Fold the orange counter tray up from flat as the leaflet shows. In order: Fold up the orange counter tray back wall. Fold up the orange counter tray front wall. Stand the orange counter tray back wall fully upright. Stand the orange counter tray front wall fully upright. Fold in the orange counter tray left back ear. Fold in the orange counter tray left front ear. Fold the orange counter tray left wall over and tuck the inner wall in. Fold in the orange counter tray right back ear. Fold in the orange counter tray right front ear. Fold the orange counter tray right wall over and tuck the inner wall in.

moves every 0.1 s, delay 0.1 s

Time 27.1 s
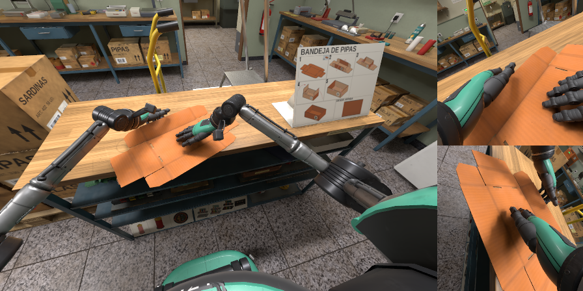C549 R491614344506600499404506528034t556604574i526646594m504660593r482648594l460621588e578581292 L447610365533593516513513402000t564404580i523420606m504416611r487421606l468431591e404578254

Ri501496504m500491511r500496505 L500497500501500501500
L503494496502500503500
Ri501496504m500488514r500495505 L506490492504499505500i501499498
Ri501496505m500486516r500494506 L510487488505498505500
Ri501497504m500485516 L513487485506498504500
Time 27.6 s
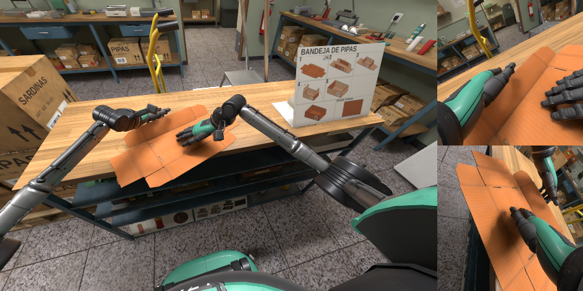C549 R491614344505600500404505528033t556604574i527645595m504659595r482646595l460621588e578581292 L448608363528594520513517402000t564404580i523418605m504416611r487421606l468431591e403579252

Ri501496504m500485516r500495506 L516490482507499503500i501502498
Rm500485516r500495506 L516495481507499503500
Ri500497503m500485516 L516500481507498503500i500504499e499508485
Ri500496504r500496504 L516505482507498503500e500509486
Ri500496504r500497503 L515509484506499503500i500505499e502511486
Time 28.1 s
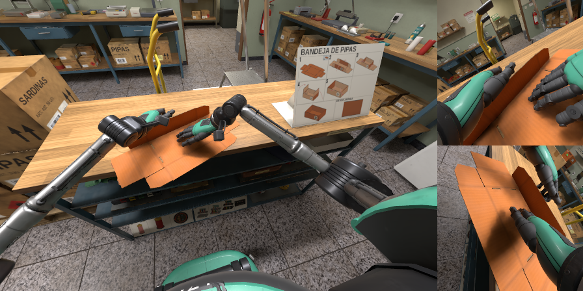C549 R490614345504600500404504528030t556604574i527642597m505656599r482644599l460621588e578582292 L455604354521592533516530406000t564404580i523417604m504416611r487421606l468431591e402584245

R504511498m499485515 L513513486504500503500
Rm499484516 L508510491i500505499
Rm499483516r500498502 L502505498i500505499
Rm499483517 L494497509i500505500
Rm499482517r500499502 L486490519498501500500i500505500
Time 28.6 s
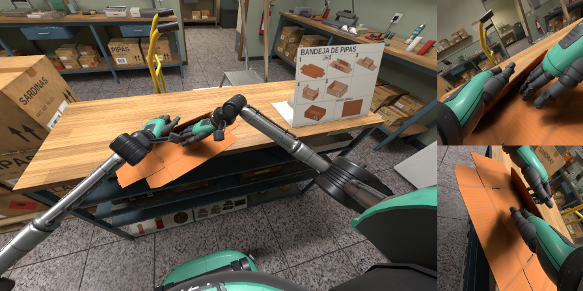C549 R490614345504600500404504528030t556604574i527642598m505655599r482643599l460621588e578582292 L459606350518591538516535408000t564404580i523419604m504416611r487421606l468431591e403586243

Ri500498503m499482517 L479490526i500504500
Rm499481518r500499501 L478492528499501501500
Rr500497503 L485491519502507501500
R504509499i500500501m499480518l500502497 L494487509505513502500i500499500
R501499499m499480519r500499500 L496483503506516503500i500497501
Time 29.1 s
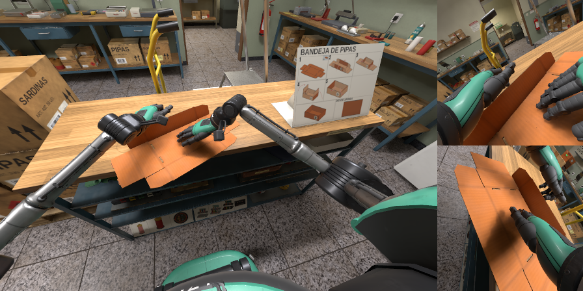C549 R490614345504600500404504528030t556604574i527642599m504655600r482643599l460621588e578582292 L450601361520591537508536407000t564404580i523423604m504416611r487421606l468431591e399579248

R498487500m499480519 L496480502506517503500
R498479500i500501499m500482516r500502498 L496478502506517502500
R501477497m500485512r500503498 L496478500506517502500i500499500
R506486484500500502500m500493505 L495478497506517502500
R511499469502499508500i500501499m500511491r500500499 L495478494506517502500
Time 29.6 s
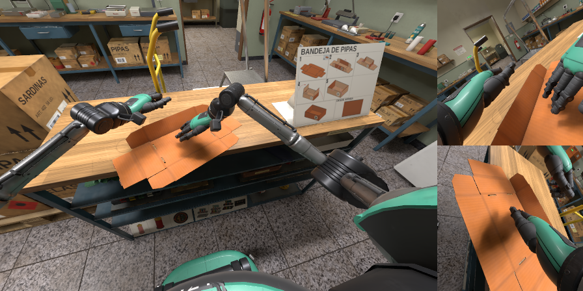C549 R490605343508600498404509528020t556604574i527643598m504634619r482645598l461621588e578579294 L449589361528587540478546414000t564404580i523420605m504416611r487421606l468431591e391568247

R517507456502498511500m500516486 L498479489506517502500
R519509448502498512500m501515487 L501483484506517502500
R519510446503498512500i500500499m501509491r500499500 L506491480506518502500
R519513446503498512500m500506494r500503496 L509499479506518502500
R518516450502498512500 L511503480506517502500
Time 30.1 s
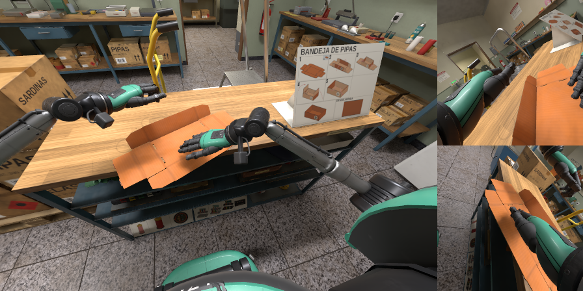C549 R498608319487599504404487525028t556604574i527643598m505651605r483641603l461621588e603580272 L450581354537584540451554432000t564404580i523420605m504416611r487421606l468431591e386564243

R516519456502498513500i500499500 L510504484506516502500e502508496
R512522467502498513500i500499500 L507503491504511501500
R508523479502498511500i500499500r500499500
R504516490502499507500i500505494r500503496
hold
